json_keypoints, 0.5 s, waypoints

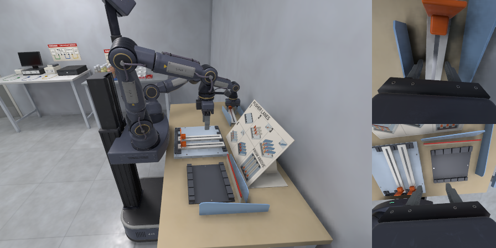R 380 -260 1092, 0 0 -100, 0 -100 0, 60. L 672 326 836, 0 0 -100, 99 -11 0, 56. Base. Camera 281 -960 1500, 1 86 -50, 100 -3 -4
{"right": {"points": [380.8, -259.7, 1212.5, 380.3, -219.7, 1092.4, 380.6, -299.9, 1092.5]}, "left": {"points": [672.1, 325.6, 956.0, 709.8, 321.7, 835.9, 634.1, 330.3, 836.0]}, "base": [0.0, 0.0, 0.000]}

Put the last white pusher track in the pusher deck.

{"right": {"points": [380.9, -259.5, 1212.5, 380.4, -219.5, 1092.4, 380.7, -299.7, 1092.5]}, "left": {"points": [672.1, 325.3, 958.6, 697.6, 322.8, 838.6, 646.8, 328.6, 838.6]}, "base": [0.0, -0.1, 0.000]}
